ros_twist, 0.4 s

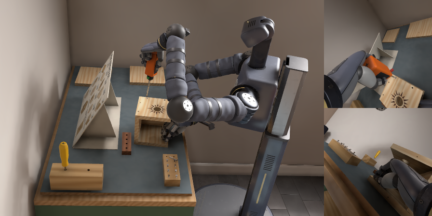R 350 267 39, 41 63 -66, 35 55 75, 0, tips 14 53 121, 22 57 126, 3 55 127, -12 51 122, -28 49 109. L 475 180 335, 7 1 -100, -92 38 -6, 35, tips 19 -19 124, 23 -71 125, 6 -69 124, -10 -43 56, -22 -42 51. Base. Camera 60 1582 1093, 20 -81 -55, -95 -29 8

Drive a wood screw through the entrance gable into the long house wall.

right_twist: {linear: {x: 0.000, y: 0.000, z: -0.001}, angular: {x: 0.00, y: 0.00, z: 0.00}}
right_gripper: {position: 0.000}
right_thumb: {thumb_x: 0.000, thumb_y: 0.000, thumb_z: 0.000}
right_index: {index_x: 0.000, index_y: 0.000, index_z: 0.000}
right_middle: {middle_x: 0.000, middle_y: 0.000, middle_z: 0.000}
right_ring: {ring_x: 0.000, ring_y: 0.000, ring_z: 0.000}
right_little: {little_x: 0.000, little_y: 0.000, little_z: 0.000}
left_twist: {linear: {x: -0.001, y: -0.001, z: -0.002}, angular: {x: 0.00, y: 0.00, z: 0.00}}
left_gripper: {position: 0.020}
left_thumb: {thumb_x: 0.004, thumb_y: 0.000, thumb_z: 0.000}
left_index: {index_x: 0.000, index_y: 0.000, index_z: 0.000}
left_middle: {middle_x: 0.000, middle_y: -0.001, middle_z: 0.003}
left_ring: {ring_x: 0.000, ring_y: 0.000, ring_z: 0.000}
left_little: {little_x: 0.000, little_y: 0.000, little_z: 0.000}
cmd_vel: {linear: {x: 0.000, y: 0.000}, angular: {z: 0.000}}
